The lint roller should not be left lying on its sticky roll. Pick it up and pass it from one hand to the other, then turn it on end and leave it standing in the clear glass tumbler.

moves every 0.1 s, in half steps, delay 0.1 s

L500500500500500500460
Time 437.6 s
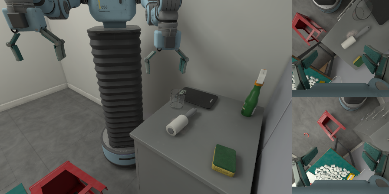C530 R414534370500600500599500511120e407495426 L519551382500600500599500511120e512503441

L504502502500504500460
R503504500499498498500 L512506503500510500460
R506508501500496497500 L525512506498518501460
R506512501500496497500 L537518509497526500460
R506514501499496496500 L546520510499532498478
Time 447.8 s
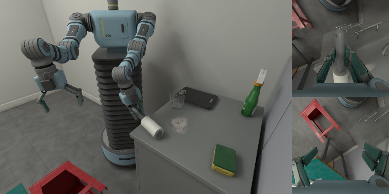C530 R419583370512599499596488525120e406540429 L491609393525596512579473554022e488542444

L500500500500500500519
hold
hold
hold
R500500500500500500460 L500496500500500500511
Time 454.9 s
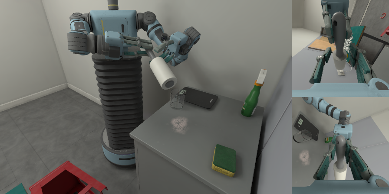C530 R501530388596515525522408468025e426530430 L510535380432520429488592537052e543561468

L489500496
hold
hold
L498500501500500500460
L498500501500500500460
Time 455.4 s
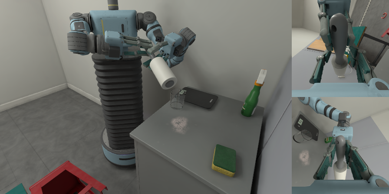C530 R501530389596515525522408468025e426530430 L506536378432520429488592537052e539561466

L500498500500500500460
L500498500500500500460
L498500501500500500472
hold
L498500501
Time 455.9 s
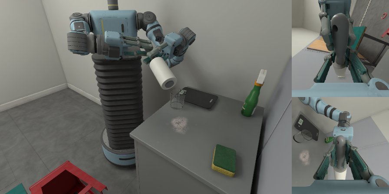C530 R501530389596515525523408468025e426530430 L506536378432520429488592537023e539561465

hold
hold
R500498500498500501517
hold
hold
hold
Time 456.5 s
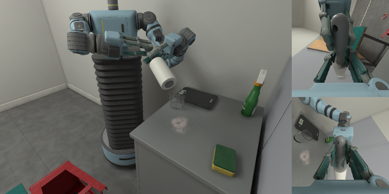C530 R501530389596515525523408468025e426529430 L506536378432519429488592537023e539561465

hold
hold
hold
hold
R492500499500500500515 L501498502
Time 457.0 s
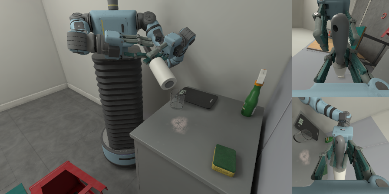C530 R501530388596516525523408469043e426529430 L506536378432520429488592537023e539561465

R474498493
R449492484 L505492506505500503500
R423490476 L511480511513502507500
R415490475 L523470520522504508500
R417488479 L533466530529504511500
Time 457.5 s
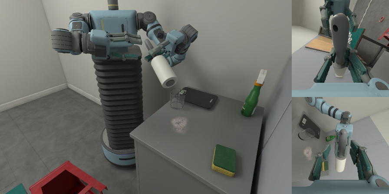C530 R486528383596516524523408469058e417528427 L509532380430524432485587546023e543558465

R440490486 L540470535534502514500
R469496493500500500500 L544478540537500514500
R489498499 L543490542535500513500
L543500542535500513500
L545510544535500513500
